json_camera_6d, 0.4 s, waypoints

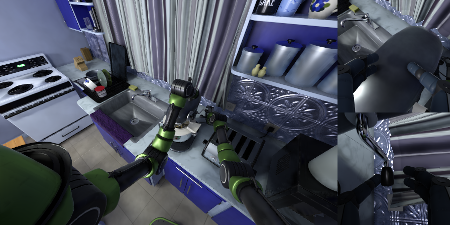R 311 -16 986, 6 -53 85, 13 -84 -53, 37, tips 0 -29 146, 12 25 147, -12 25 147. L 104 -101 776, -11 1 99, 99 4 11, 52, tips 0 33 144, 12 -34 146, -12 -37 146. Base. Head 19 44. Camera 1801, 0 -72 -69
{"right": {"position": [0.311, -0.016, 0.986], "rotation": [-0.989, -0.147, -0.019, 0.135, -0.837, -0.530], "gripper": 0.037, "thumb": [0.000, -0.029, 0.146], "index": [0.012, 0.025, 0.147], "middle": [-0.012, 0.025, 0.147]}, "left": {"position": [0.104, -0.101, 0.776], "rotation": [0.042, -0.999, 0.017, 0.993, 0.044, 0.106], "gripper": 0.052, "thumb": [0.000, 0.033, 0.144], "index": [0.012, -0.034, 0.146], "middle": [-0.012, -0.037, 0.146]}, "base": [0.000, 0.000, 0.000], "head": [0.324, 0.766]}

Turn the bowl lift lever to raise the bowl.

{"right": {"position": [0.311, -0.050, 0.953], "rotation": [-0.998, -0.060, 0.029, 0.026, -0.744, -0.668], "gripper": 0.023, "thumb": [0.000, -0.016, 0.143], "index": [0.012, 0.025, 0.147], "middle": [-0.012, 0.025, 0.147]}, "left": {"position": [0.104, -0.095, 0.784], "rotation": [0.044, -0.999, 0.030, 0.993, 0.047, 0.112], "gripper": 0.054, "thumb": [0.000, 0.036, 0.145], "index": [0.012, -0.035, 0.147], "middle": [-0.012, -0.035, 0.147]}, "base": [0.000, 0.000, 0.000], "head": [0.324, 0.766]}
